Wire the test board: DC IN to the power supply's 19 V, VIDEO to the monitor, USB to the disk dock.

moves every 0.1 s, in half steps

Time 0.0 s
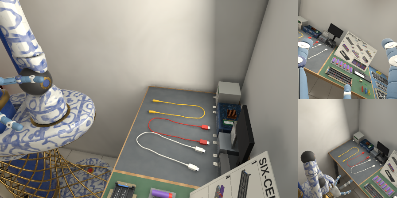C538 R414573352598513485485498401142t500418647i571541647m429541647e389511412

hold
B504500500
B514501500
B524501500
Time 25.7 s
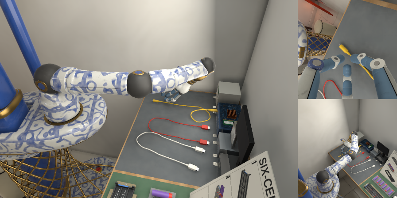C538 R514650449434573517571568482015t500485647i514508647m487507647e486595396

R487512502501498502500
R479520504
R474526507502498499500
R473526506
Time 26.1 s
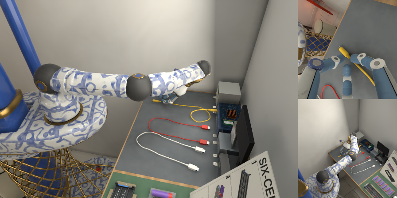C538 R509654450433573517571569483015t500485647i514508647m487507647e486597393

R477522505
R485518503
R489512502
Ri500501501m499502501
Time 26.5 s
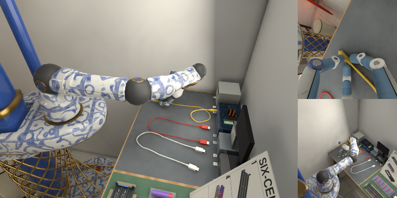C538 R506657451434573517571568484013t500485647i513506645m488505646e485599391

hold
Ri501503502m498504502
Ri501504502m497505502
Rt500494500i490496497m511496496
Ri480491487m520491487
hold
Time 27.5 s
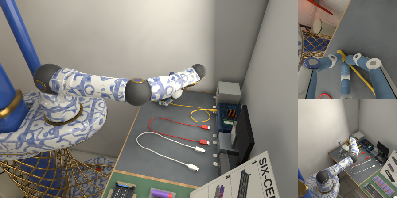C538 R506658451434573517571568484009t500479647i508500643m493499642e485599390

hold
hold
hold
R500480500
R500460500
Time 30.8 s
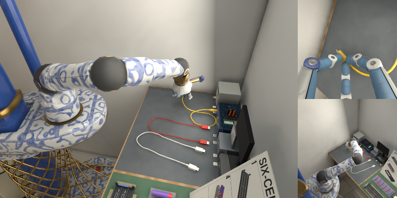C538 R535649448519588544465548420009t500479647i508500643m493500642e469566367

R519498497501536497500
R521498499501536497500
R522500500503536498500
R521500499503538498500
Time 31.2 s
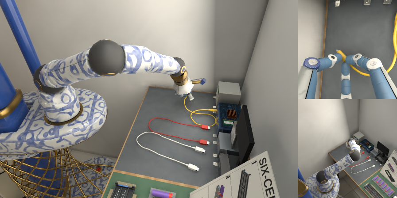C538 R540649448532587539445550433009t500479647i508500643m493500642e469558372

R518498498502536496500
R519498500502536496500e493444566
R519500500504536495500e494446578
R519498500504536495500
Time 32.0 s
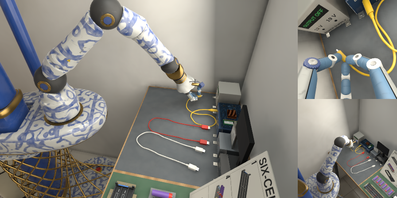C538 R549650446553582520423557471009t500479647i508500643m493500642e465538409

R516498502503532493500e469494661
R521494503502534492500e466510653
R524492504501538490500e471520621
R522498500499538491500e480528594
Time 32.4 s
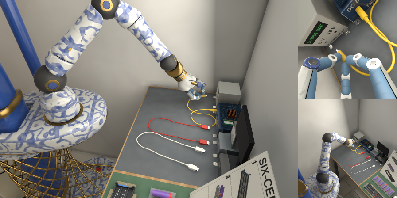C538 R553649446561579506421561493009t500479647i508500643m493500642e459539438

R522500500499538491500
R520502501499538491500
R522510500497534492500
R522520500497530492500
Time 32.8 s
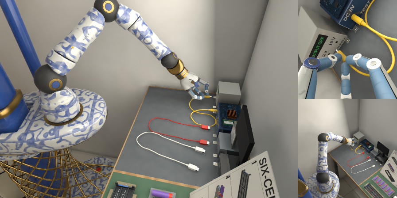C538 R558650446565575489426566512009t500479647i508500643m493500642e457546451

R519524500497520495500
R515522497498510497500
R508518495
hold
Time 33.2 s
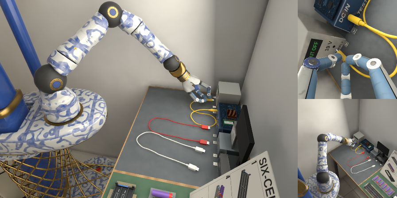C538 R561654445566573484428568516009t500479647i508500643m493500642e459553456

hold
hold
R504494495501502502500
R509488492
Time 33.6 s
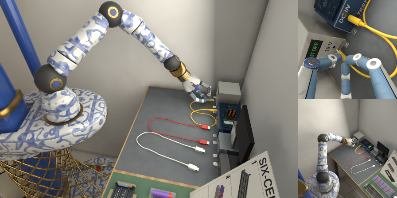C538 R562653444565574484428567517009t500479647i508500643m493500642e459552455

R512492492499500503500
R512500500
R510504501
R508504502
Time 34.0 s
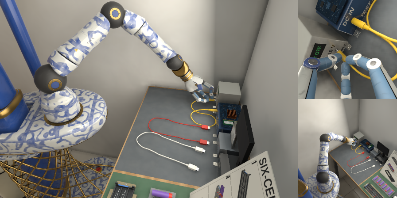C538 R564653444565575484427567517009t500479647i508500643m493500642e462552451

R507502500
R506500498
R505496497
R507496496
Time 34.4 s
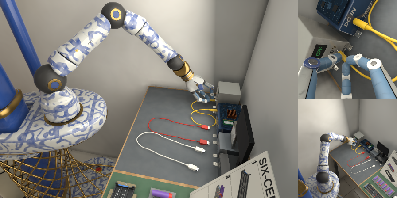C538 R565653444565575484427567517009t500479647i508502643m492502643e463552450

hold
hold
hold
R508498497
R512496497
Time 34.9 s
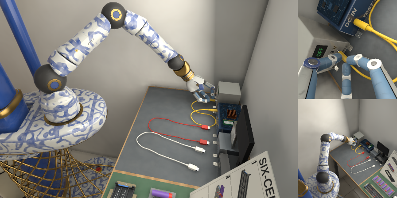C538 R565653444565575484427567517009t500479647i508502643m492502643e463552450

R514494496
R513496494
R515496493
R517496494
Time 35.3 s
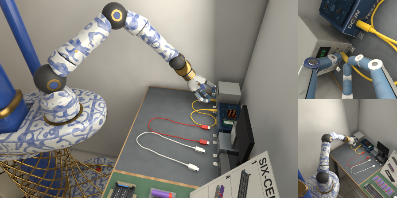C538 R566652444564575484427566517011t500479647i508505644m492505644e464552448

R517496494
R519498492i486493492m514492491
hold
hold
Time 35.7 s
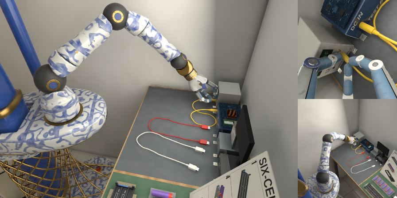C538 R568652443564575484427566517013t500479647i508507644m492507644e466552446

R503500498
R497502499
R491504501
R488504500
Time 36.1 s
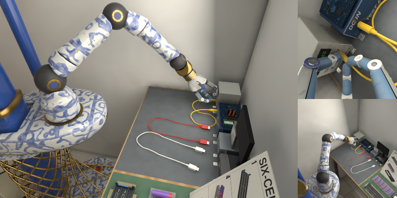C538 R567652443564575484427566517010t500479647i507503644m491503644e464552448

R491504501
Ri488499493m514498492
Ri488500494
Rm513500493
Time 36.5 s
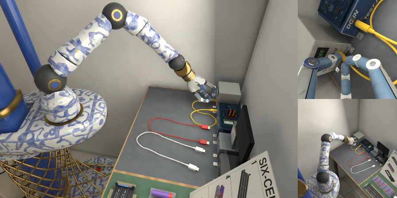C538 R566653443565574484427567517008t500479647i507500643m492500643e464552449

Rt500503500i505506504m496507504
R494500502t500505500
R492498503t500505500
R489494502i505505502m496504502
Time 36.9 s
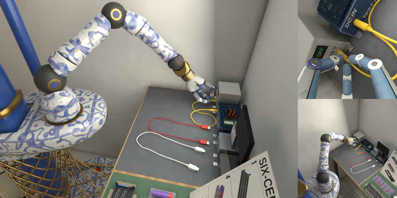C538 R565653444565574484427567517012t500483647i511506646m488506647e463552450

R484486501i503503500m498502500
R479474497i502502500
R477464484501502497500
R470470457499504496500
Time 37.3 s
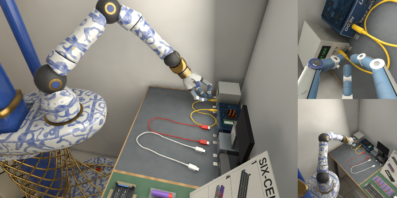C538 R560647441566574483429568518015t500484647i513508646m487508646e459547451

R459484436497504495500
R450498420498504494500
R448506412498504494500e465534568
R447508411497504492500e478542557
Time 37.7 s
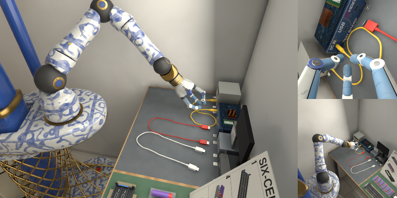C538 R549646424568570481432571519015t500484647i513508646m487508646e450549462

R449512411496504491500e489550550
R455518424497504492500e499554539
R464522437497504495500e507554529
R477520460
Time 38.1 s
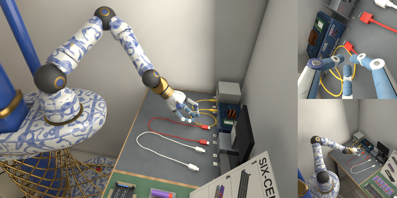C538 R540650408571567478436575519015t500484647i513508646m487508646e450560471

R489514483
R497508495
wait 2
R500500500
R499502498
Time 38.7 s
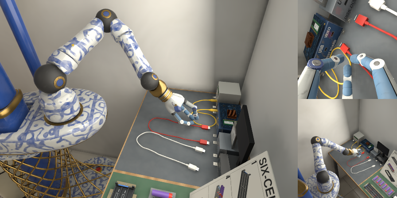C538 R539651407571567478436575519015t500484647i513508646m487508646e450563472

R498508497499498498500
R497516495499496498500
R498520497500494500500
R501522497500496500500
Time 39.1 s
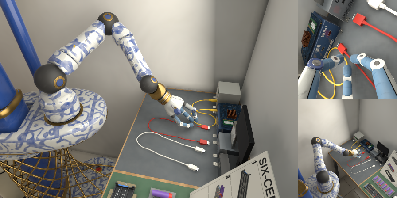C538 R539654407572566479436575517015t500484647i513508646m487508646e452567473

R505518497
R509514499500498500500
R513508498
R517502496
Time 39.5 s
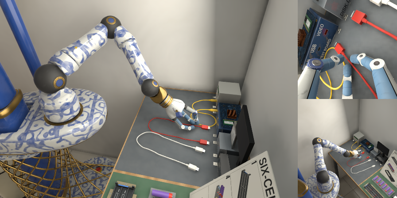C538 R541657406572566480436575516015t500484647i513508646m487508646e454570472

R520500494
R521500496
R519502497
R518502495m499500501
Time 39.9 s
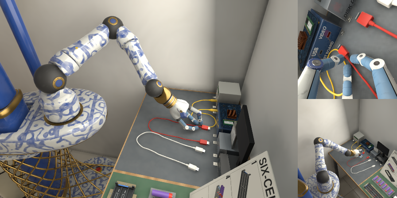C538 R545657405572566480436575516015t500484647i513507646m487508646e457570470

R515506493
R511508495
R506508498i501502501m499502501
hold
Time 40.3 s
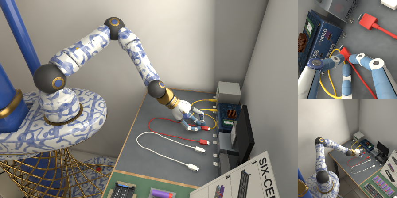C538 R547658404572566480436575516013t500484647i512506645m487505646e458571469

Ri502503502m498504502
Ri502504502
R503506498500502500500m498505502
R503502498500506500500i502505502
R503500498500512500500i503505503m498506502
R505502497500516500500i503505503
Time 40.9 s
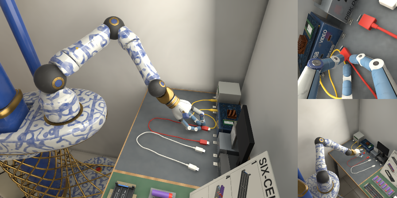C538 R547658404571566477437575519014t500484647i512507646m487507646e458570469

R505504497500516500500
R503508498500512500500i504505502m497504502
R502510496
R502510496
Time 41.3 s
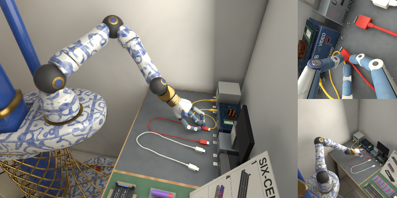C538 R547658404570566472439575524013t500484647i512506646m487507646e457569469

Ri505506502
Ri506506503m497506503
hold
Rt500495500i491495497m509496498
Ri480489486m520490487
R503508498
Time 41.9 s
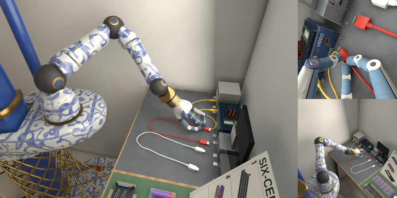C538 R548659403569566471438575524007t500480647i507501643m492501644e457569469

Ri486494490m514496491
Ri488499493
Rm513500494
Rm512500494
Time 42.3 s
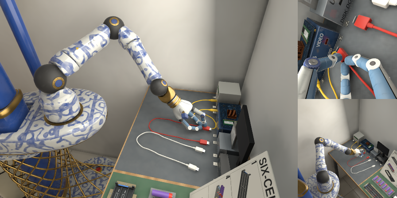C538 R548659403569566471438575524008t500479647i507499642m492499643e458570469

hold
hold
hold
R500484500
R499470498500498500500
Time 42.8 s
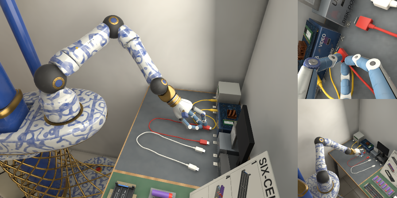C538 R548657404570566471439575524008t500479647i507499642m492499643e457568469

R500468486500486500500
R503474475500478500500
R504490476500480500500
R503502486500486500500
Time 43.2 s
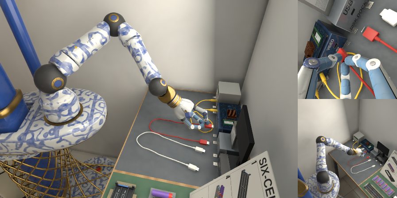C538 R548653400572566481436575516008t500479647i507499642m492499643e460565465

R503504493
hold
hold
R506498494504496499500e507502493
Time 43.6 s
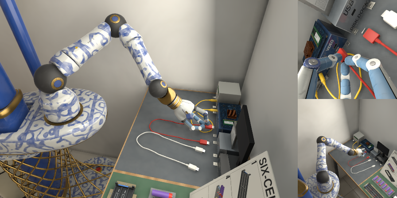C538 R549653400573566483435575515008t500479647i507499642m492499643e461566464

R511494491506494498500
R512496492504494499500
R509500499
R508504502
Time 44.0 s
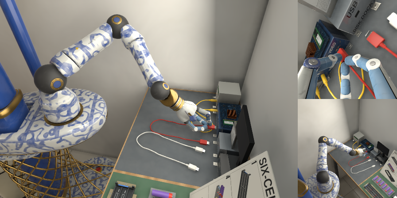C538 R551653398574566487435575515008t500479647i507499642m492499643e463566461

R508504502
R507502500
R506498498
R506496498
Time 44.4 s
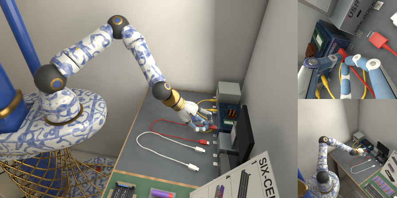C538 R552653398574566487435575515008t500479647i507500642m492500643e464566461

R508498497
hold
R503500498
hold
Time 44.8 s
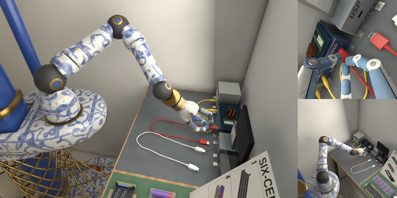C538 R553653398574566487435575515008t500479647i506501642m492501643e464566460

hold
R506500498
R509500496
R511500495
R514500496
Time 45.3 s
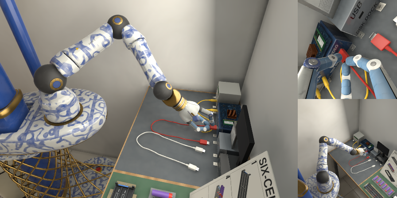C538 R553653398574567487435575515008t500479647i506501642m492502643e465566459

R514500496
R514498496
R514498496
R517500496i488495493m513495493
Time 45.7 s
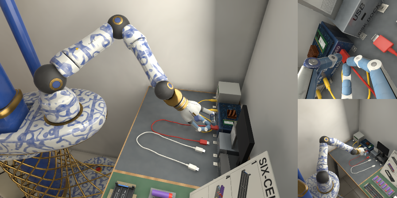C538 R555652398573567487435574515009t500479647i506504643m491504644e465565459

hold
Rm512494493
R508502497
R502504499
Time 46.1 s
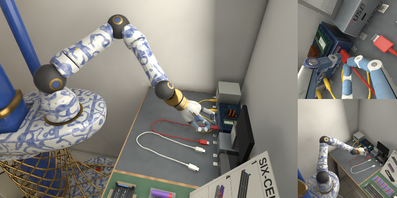C538 R555652398573567487435574515009t500479647i506504643m491504644e465565458

R496506501
R491506501
hold
Ri489499494m514498492
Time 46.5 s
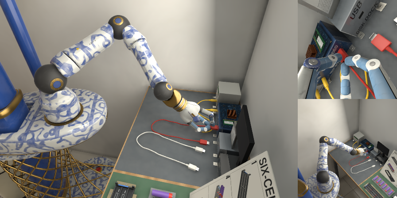C538 R554653398574566487435575515008t500479647i506500642m491499643e465566459

Ri489500495m515497492
Rm515496491
Rt500503500i506507505m496508504
R496500501t500502499i503506503m498507503
R494498502t500506497i498502500m503504500
R488494503t500504500i506505502m496506502
